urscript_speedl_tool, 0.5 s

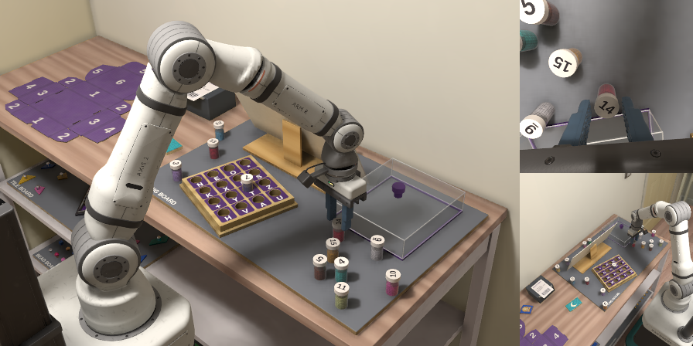R 121 926 1113, -1 100 0, -61 0 79, 35. Base. Camera 996, -3 58 81, 100 5 0

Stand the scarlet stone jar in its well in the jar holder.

speedl(in_tool([0.000, 0.000, 0.011, 0.00, 0.00, 0.00]), a=5)
rq_move(201)
set_base([0.000, 0.000, 0.000])
